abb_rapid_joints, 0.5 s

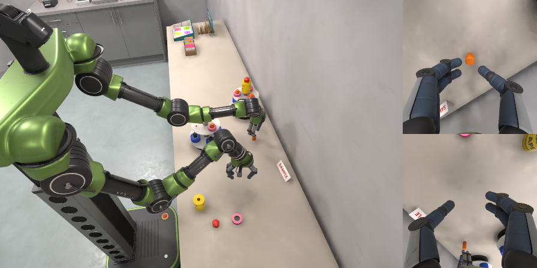R joints -20 24 98 -23 -88 -150, 619 -75 132, -1 0 -100, -96 29 1, 57, tips 0 -37 145, 12 36 146, -12 36 146. L joints -4 46 48 -30 -67 -130, 777 227 69, 0 1 -100, 76 66 0, 30, tips 0 24 145, 12 -23 147, -12 -23 147. Torso joints 646. Base. Camera 438 -641 1044, 3 68 -73, 99 -13 -7
T_ROB_R: MoveAbsJ [-19.6,23.8,97.9,-22.5,-88.1,-149.6], vmax, fine, tool0;
T_ROB_R: g_MoveTo 56.6;
T_ROB_R: Set_thumb [0.0,-37.3,144.9];
T_ROB_R: Set_index [11.5,36.3,146.4];
T_ROB_R: Set_middle [-11.5,36.5,146.3];
T_ROB_L: MoveAbsJ [-3.7,46.5,47.9,-29.9,-66.5,-130.2], vmax, fine, tool0;
T_ROB_L: g_MoveTo 29.6;
T_ROB_L: Set_thumb [0.0,24.0,145.3];
T_ROB_L: Set_index [11.5,-22.7,146.6];
T_ROB_L: Set_middle [-11.5,-22.7,146.5];
Set_torso [645.6];
Set_base [0.0,0.0,0.0];

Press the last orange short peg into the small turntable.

T_ROB_R: g_MoveTo 56.1;
T_ROB_R: Set_thumb [0.0,-37.1,144.9];
T_ROB_R: Set_index [11.5,36.0,146.3];
T_ROB_R: Set_middle [-11.5,36.1,146.3];
T_ROB_L: MoveAbsJ [-3.2,47.1,40.0,-31.1,-59.6,-126.3], vmax, fine, tool0;
T_ROB_L: g_MoveTo 20.6;
T_ROB_L: Set_thumb [0.0,18.0,145.3];
T_ROB_L: Set_index [11.5,-17.2,146.6];
T_ROB_L: Set_middle [-11.5,-17.2,146.5];
